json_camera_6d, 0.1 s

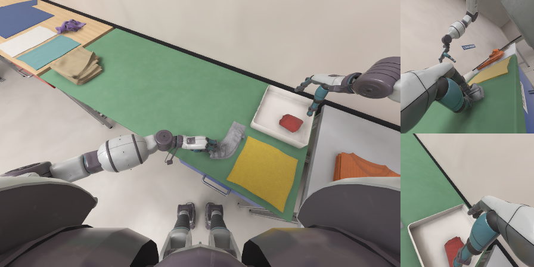R 482 -155 629, 0 45 89, -1 -89 45, 119, tips 21 -14 152, 30 128 154, 6 130 155. L 60 86 728, 64 32 70, -77 33 55, 4, tips 22 -45 153, 30 -70 155, 6 -70 155. Base. Head 0 63. Camera 1514, 0 -45 -89
{"right": {"position": [0.482, -0.155, 0.629], "rotation": [-1.000, 0.004, -0.003, -0.005, -0.892, 0.452], "gripper": 0.119, "thumb": [0.021, -0.014, 0.152], "index": [0.030, 0.128, 0.154], "middle": [0.006, 0.130, 0.155]}, "left": {"position": [0.060, 0.086, 0.728], "rotation": [0.056, 0.888, -0.457, -0.766, 0.332, 0.551], "gripper": 0.004, "thumb": [0.022, -0.045, 0.153], "index": [0.030, -0.070, 0.155], "middle": [0.006, -0.070, 0.155]}, "base": [0.000, 0.000, 0.000], "head": [0.001, 1.099]}

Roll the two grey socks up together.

{"right": {"position": [0.483, -0.155, 0.629], "rotation": [-1.000, 0.004, -0.003, -0.005, -0.892, 0.452], "gripper": 0.119, "thumb": [0.021, -0.013, 0.152], "index": [0.030, 0.129, 0.154], "middle": [0.006, 0.129, 0.155]}, "left": {"position": [0.062, 0.086, 0.729], "rotation": [0.056, 0.888, -0.456, -0.765, 0.332, 0.552], "gripper": 0.000, "thumb": [0.021, -0.048, 0.153], "index": [0.030, -0.062, 0.154], "middle": [0.006, -0.064, 0.154]}, "base": [0.000, 0.000, 0.000], "head": [0.001, 1.099]}
